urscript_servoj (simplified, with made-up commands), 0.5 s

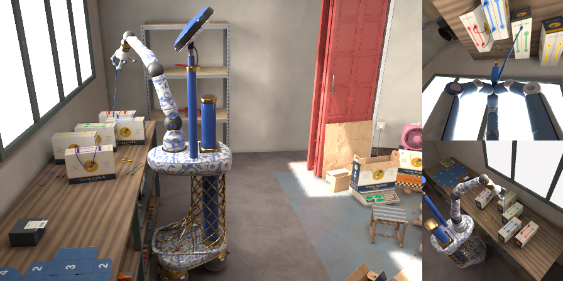R joints 3 12 -55 56 18 82 -96, 429 -341 586, 43 -37 -82, 70 71 5, 1, tips 0 -7 134, 7 6 134, -7 4 130. Torso joints 572. Base. Camera -35 2240 1039, -6 -93 -36, -100 7 -1
servoj([0.0476, 0.2090, -0.9642, 0.9838, 0.3080, 1.4314, -1.6738])
rq_move(254)
set_thumb([0.000, -0.007, 0.134])
set_index([0.007, 0.006, 0.134])
set_middle([-0.007, 0.004, 0.130])
set_torso([0.572])
set_base([0.000, 0.000, 0.0000])

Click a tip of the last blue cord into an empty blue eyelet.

servoj([0.2603, 0.2456, -0.9773, 0.9894, 0.3460, 1.3933, -1.9184])
rq_move(255)
set_thumb([0.000, 0.000, 0.129])
set_index([-0.002, -0.001, 0.127])
set_middle([-0.005, 0.003, 0.128])
set_base([0.000, 0.000, -0.0001])
